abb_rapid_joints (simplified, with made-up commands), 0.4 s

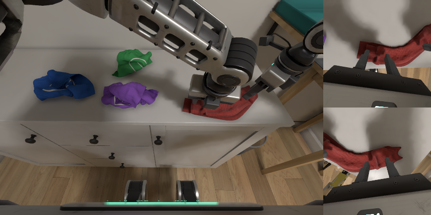R joints 86 74 -89 114 88 -76 -1, 415 -300 844, 15 14 -98, 66 -75 0, 45. L joints 113 -12 -113 96 88 -62 97, 373 -133 845, 35 -8 -93, -22 -98 0, 45. Torso joints 312. Base. Head 0 54. Camera 113 0 1175, 58 0 -81, 0 -100 0
T_ROB_R: MoveAbsJ [86.4,73.7,-89.5,114.5,88.2,-75.7,-0.8], v10, fine, tool0;
T_ROB_R: g_MoveTo 44.5;
T_ROB_L: MoveAbsJ [112.6,-12.2,-112.8,96.1,87.6,-62.2,97.3], v10, fine, tool0;
T_ROB_L: g_MoveTo 44.8;
Set_torso [312.2];
Set_base [0.0,0.0,0.0];
Set_head [0.0,54.3];

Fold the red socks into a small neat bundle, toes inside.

T_ROB_R: MoveAbsJ [88.9,73.9,-86.9,114.1,91.0,-80.0,-1.3], v80, fine, tool0;
T_ROB_L: MoveAbsJ [114.1,-9.9,-109.7,95.4,91.5,-64.9,92.8], v80, fine, tool0;
